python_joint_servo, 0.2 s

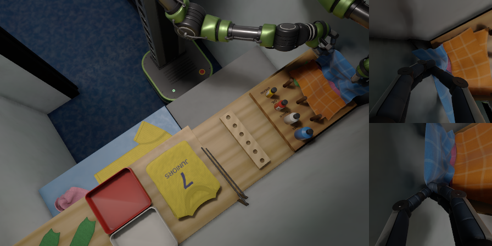R joints -38 31 76 57 -40 98, 636 309 496, 52 56 -65, 12 -80 -59, 0, tips 0 -7 146, 12 4 147, -12 4 148. L joints 7 64 39 17 -108 55, 809 313 513, 29 29 -91, -45 -80 -40, 0, tips 0 5 145, 12 1 146, -12 -5 147. Torso joints 815. Base. Camera 700 -405 1376, -16 10 -98, 57 82 0
right.servo_j([-0.665, 0.542, 1.331, 0.987, -0.705, 1.703])
right.gripper.move(0.000)
right.move_thumb(0.000, -0.007, 0.146)
right.move_index(0.012, 0.004, 0.147)
right.move_middle(-0.012, 0.004, 0.148)
left.servo_j([0.118, 1.123, 0.672, 0.301, -1.885, 0.963])
left.gripper.move(0.000)
left.move_thumb(0.000, 0.005, 0.145)
left.move_index(0.012, 0.001, 0.146)
left.move_middle(-0.012, -0.005, 0.147)
torso.move(0.815)
base.move(0.000, 0.000, 0.000)

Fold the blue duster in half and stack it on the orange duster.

right.servo_j([-0.654, 0.521, 1.374, 0.936, -0.734, 1.742])
right.move_thumb(0.000, 0.017, 0.133)
right.move_index(0.012, -0.013, 0.138)
right.move_middle(-0.012, -0.016, 0.137)
left.servo_j([0.114, 1.108, 0.697, 0.340, -1.894, 0.961])
left.move_thumb(0.000, -0.016, 0.133)
left.move_index(0.012, 0.015, 0.138)
left.move_middle(-0.012, 0.012, 0.138)
